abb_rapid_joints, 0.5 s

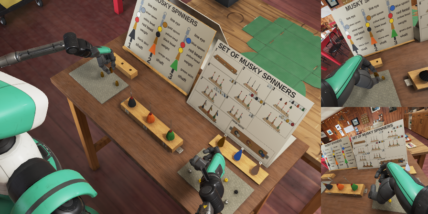R joints 61 88 -77 110 -44 17 -173, 490 -264 155, 12 81 -58, 99 -15 1, 11, tips 18 28 106, 18 65 107, 6 43 74, -10 40 66, -22 39 60. L joints 37 62 -35 105 55 -58 48, 544 280 103, 5 -30 -95, -99 -16 0, 2, tips 15 -35 124, 16 -61 125, 7 -44 68, -10 -41 61, -21 -40 55. Torso joints 312. Base. Camera -10 -590 1181, 42 43 -80, 72 -69 1
T_ROB_R: MoveAbsJ [61.4,87.9,-77.4,110.3,-44.2,16.9,-173.1], vmax, fine, tool0;
T_ROB_R: g_MoveTo 11.1;
T_ROB_R: Set_thumb [17.5,28.1,106.1];
T_ROB_R: Set_index [17.5,65.1,107.5];
T_ROB_R: Set_middle [6.1,43.4,74.4];
T_ROB_R: Set_ring [-10.0,40.2,66.0];
T_ROB_R: Set_little [-21.5,39.1,59.6];
T_ROB_L: MoveAbsJ [36.6,61.9,-35.5,104.5,54.9,-58.3,47.6], vmax, fine, tool0;
T_ROB_L: g_MoveTo 2.1;
T_ROB_L: Set_thumb [15.5,-35.2,124.5];
T_ROB_L: Set_index [15.7,-61.0,125.3];
T_ROB_L: Set_middle [6.6,-43.6,68.2];
T_ROB_L: Set_ring [-9.9,-40.7,60.9];
T_ROB_L: Set_little [-21.3,-39.9,54.6];
Set_torso [311.7];
Set_base [0.0,0.0,0.0];

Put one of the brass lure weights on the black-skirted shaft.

T_ROB_R: MoveAbsJ [61.5,88.0,-77.4,110.3,-44.3,17.0,-173.0], vmax, fine, tool0;
T_ROB_R: g_MoveTo 10.9;
T_ROB_R: Set_thumb [17.5,28.0,106.1];
T_ROB_R: Set_index [17.5,64.3,107.5];
T_ROB_R: Set_middle [6.0,43.5,74.6];
T_ROB_R: Set_ring [-10.1,40.5,66.6];
T_ROB_R: Set_little [-20.9,39.1,60.3];
T_ROB_L: MoveAbsJ [47.6,54.8,-38.3,113.3,52.3,-73.4,55.4], vmax, fine, tool0;
T_ROB_L: g_MoveTo 0.3;
T_ROB_L: Set_thumb [16.1,-42.8,122.4];
T_ROB_L: Set_index [16.5,-53.4,123.3];
T_ROB_L: Set_middle [6.6,-44.2,65.3];
T_ROB_L: Set_ring [-9.8,-42.4,57.6];
T_ROB_L: Set_little [-21.3,-41.0,53.1];
Set_base [0.0,0.1,0.0];
